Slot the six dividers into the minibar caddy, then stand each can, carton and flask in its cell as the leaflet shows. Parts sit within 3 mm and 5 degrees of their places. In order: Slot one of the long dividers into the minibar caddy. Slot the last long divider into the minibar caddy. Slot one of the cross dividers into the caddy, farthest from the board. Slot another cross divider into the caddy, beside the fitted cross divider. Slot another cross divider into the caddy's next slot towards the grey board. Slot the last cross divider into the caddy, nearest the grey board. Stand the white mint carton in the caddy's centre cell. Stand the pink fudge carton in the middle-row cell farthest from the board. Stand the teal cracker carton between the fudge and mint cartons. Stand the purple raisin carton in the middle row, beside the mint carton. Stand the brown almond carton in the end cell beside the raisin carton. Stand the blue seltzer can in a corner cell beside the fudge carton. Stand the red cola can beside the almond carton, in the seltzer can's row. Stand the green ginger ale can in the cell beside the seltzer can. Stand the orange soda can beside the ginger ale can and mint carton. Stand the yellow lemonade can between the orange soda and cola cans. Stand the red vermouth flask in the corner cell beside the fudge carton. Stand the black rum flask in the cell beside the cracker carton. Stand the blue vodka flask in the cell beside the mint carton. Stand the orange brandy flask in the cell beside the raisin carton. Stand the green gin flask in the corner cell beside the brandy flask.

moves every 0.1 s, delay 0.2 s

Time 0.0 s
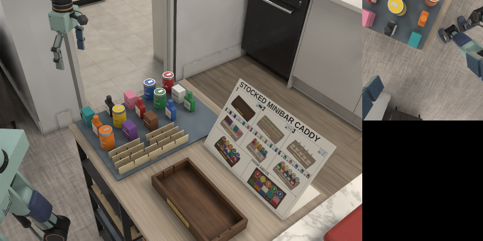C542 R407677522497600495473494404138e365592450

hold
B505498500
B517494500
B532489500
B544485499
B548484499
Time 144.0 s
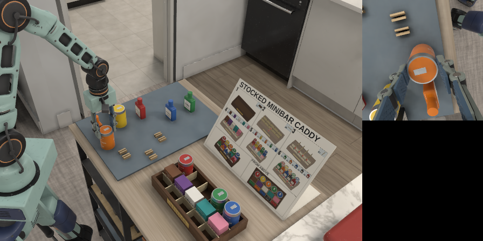C542 R435734491500600500420500439049e398596448

R514474491
R524470484
R533472478500501500500
R538477475
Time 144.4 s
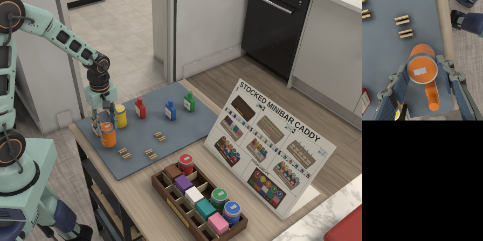C542 R438727489500600500421500439049e396594443

R540482473
R541484472
R542487472499501500500
R543489472
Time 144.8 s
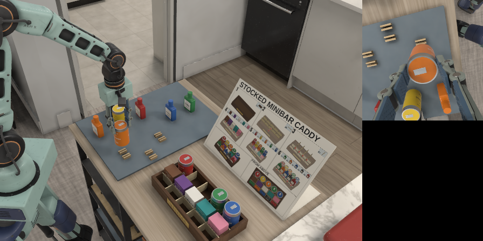C542 R453717479500600501420500440049e397593437

R543490472
R543490471
R542491471500501499500
R544491471e522509504
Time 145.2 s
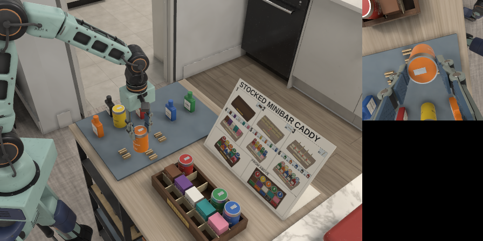C542 R472711466499600500420499441049e404594437

R543492472
R542492472
R543493471500501499500
R543494472
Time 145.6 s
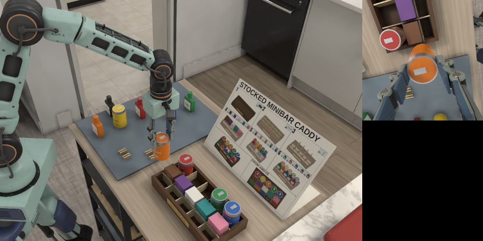C542 R490708454499600500419499441049e414598438

R544495471
R542497472499501499500
R540500473
R537503475
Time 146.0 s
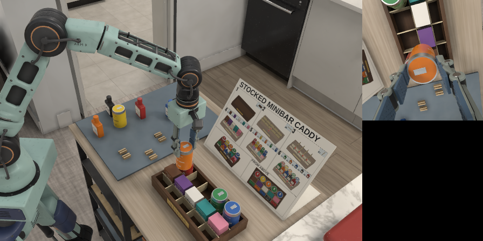C542 R509705441499600500419499442049e427605437

R527507482
R515510490
R506506497
hold
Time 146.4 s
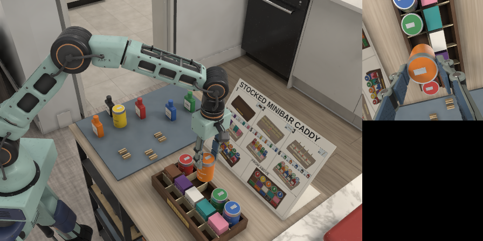C542 R524706431499600500418499443049e440615434

hold
hold
R500505500
R499511500
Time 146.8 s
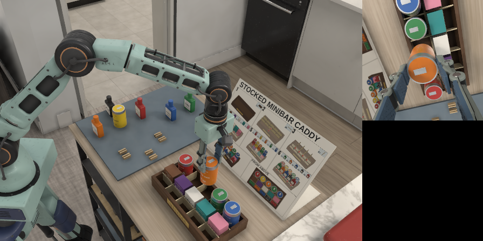C542 R526708430500600500418500443049e441616434

R499519500
R500525500
R500530500
R500531500501500500500
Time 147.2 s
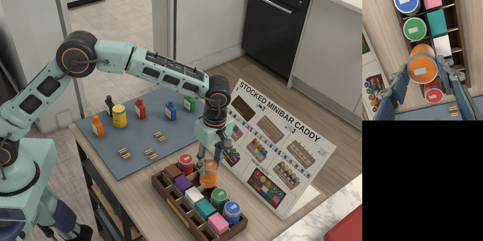C542 R526713430500600500418500443049e442617434

R500530500
R500528500
R500521500
R500514500
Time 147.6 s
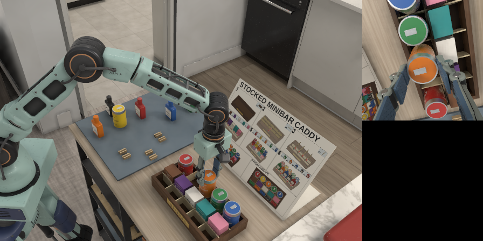C542 R526726430499600500418500443049e445621434

R499506500
hold
hold
R500501500500500500520
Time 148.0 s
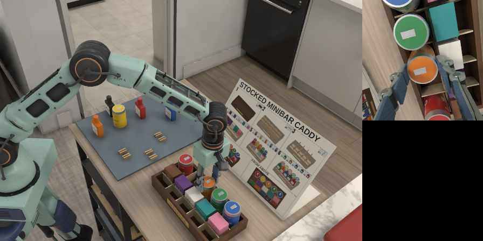C542 R526733430500600501418500443049e447623435

hold
hold
hold
hold
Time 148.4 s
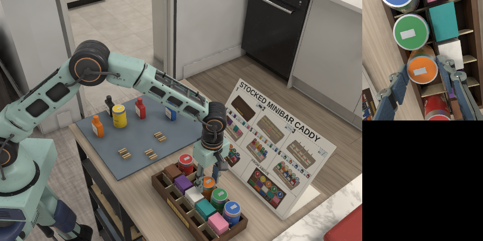C542 R526733430500600500418500443056e447623435

hold
R500498500
R500492500
R499484501
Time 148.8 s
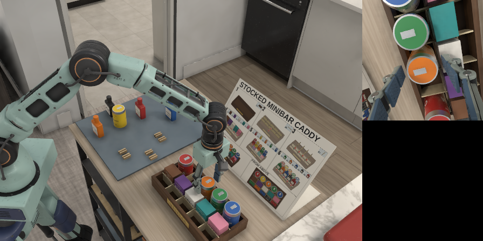C542 R526733430500600500418500443069e447623435

R494474507
R487466515
R477469525
R469478533
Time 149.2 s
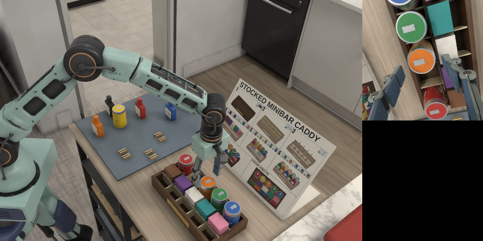C542 R524725432500600501418500443069e444620435

R465490538
R465497540
R464502540
R464504540
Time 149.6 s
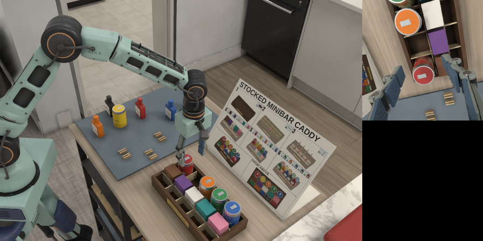C542 R511717447501600500418501443069e432610440

R464504540
R464504540
R464504539
R463505540
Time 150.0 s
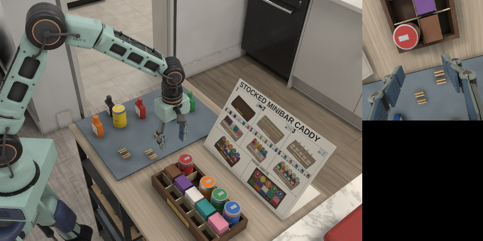C542 R495718464501600500418501443069e422604445

R464505539
R464504540
R465504540
R464505540
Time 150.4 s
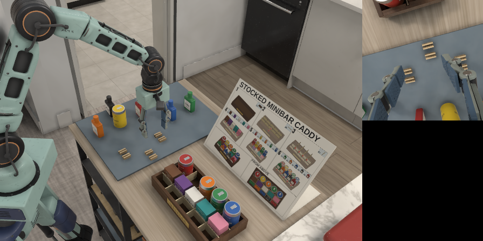C542 R479720482501600500418501443069e414601449

R464505539
R464504540
R464504540500499501500
R464504539
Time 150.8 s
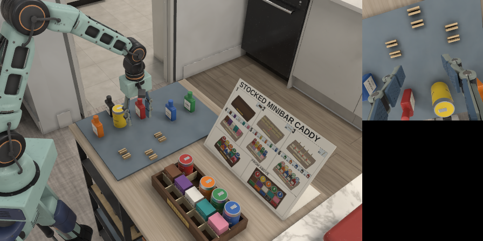C542 R464722499501600500418500443069e407601454

R466504537
R469504534
R477503526
R485502517
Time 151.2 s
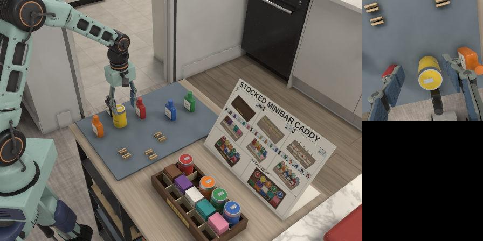C542 R448724515500600499418500442069e403602461

R493501507
hold
hold
hold
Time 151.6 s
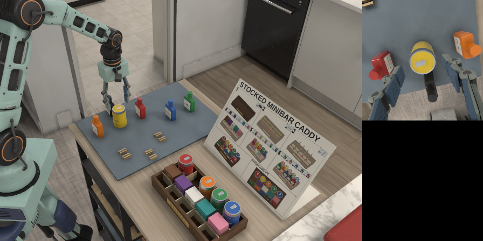C542 R443725522500600500418500442069e400603464

R500504500
R500509500
R500515500
R501519500
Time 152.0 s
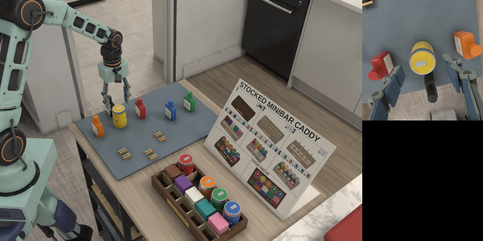C542 R443726522500600500419500442069e401603464

R500517500
R500511500
R500505500
hold
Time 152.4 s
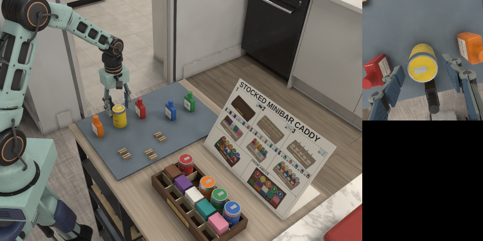C542 R443733522500600500419500442069e402606467

hold
hold
R500500500500500500473
hold
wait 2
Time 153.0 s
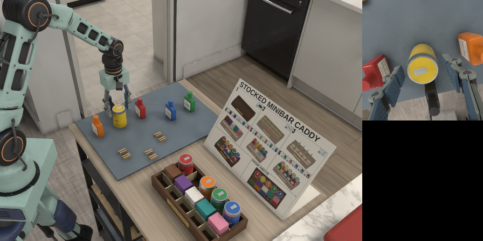C542 R443734522500600500419500442069e403606468

hold
hold
hold
R500500500500500500490
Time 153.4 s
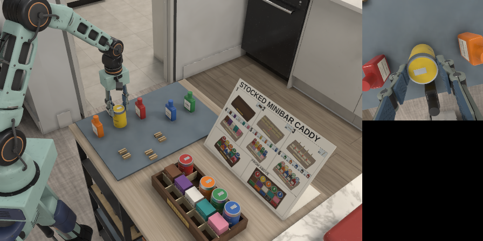C542 R443734522500600500419500442049e403606468

R502496498
R504488496
R512480488
R522477477
R531477468
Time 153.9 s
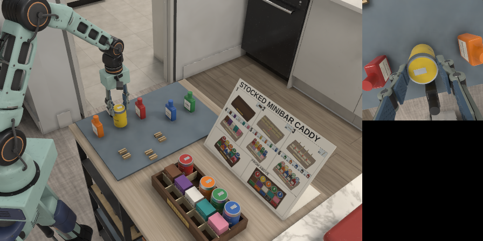C542 R444732521500600500419500442049e402605467

R535480462
R535484461
R537486460
R537487461
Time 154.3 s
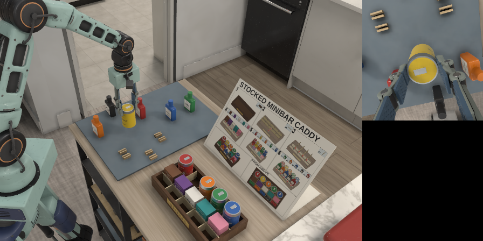C542 R456722508499600500419500442049e404601458

R537487461
R537487460
R538487459
R538487460499501500500
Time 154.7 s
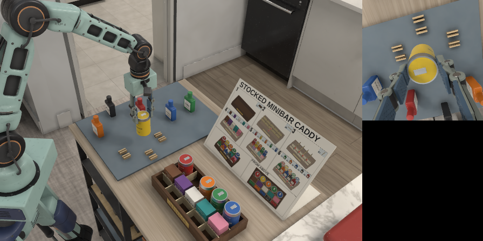C542 R472716491499600500419499442049e409600451

R538487461
R538487460
R538487459
R537488460
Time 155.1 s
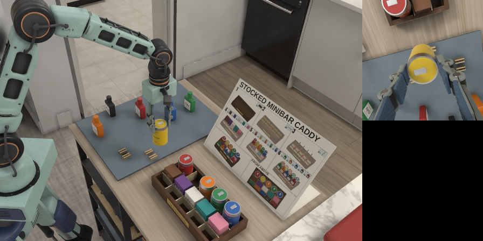C542 R488711474499600500418499443049e415601446

R537489461
R536492461
R535497462
R529504469
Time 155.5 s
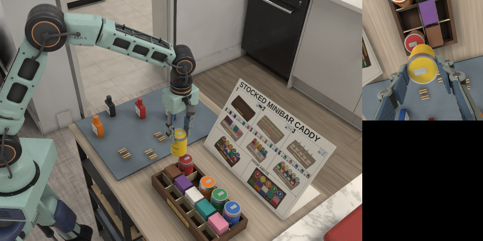C542 R505705456499600500418499443049e424605442

R519511481
R508510492
R502504498
hold
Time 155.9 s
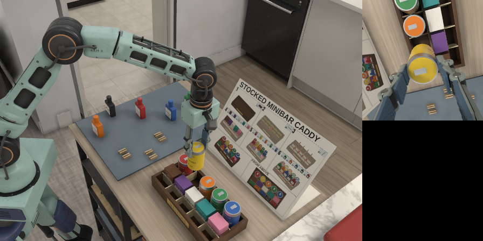C542 R517707443498600500418499443049e434610438

hold
hold
R499505500
R499511500
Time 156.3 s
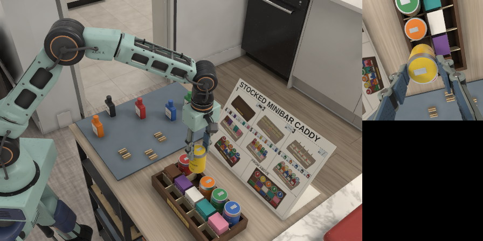C542 R517708442499600500418499443049e434611438

R500519500
R501525501
R500530500e508508506
R499531500
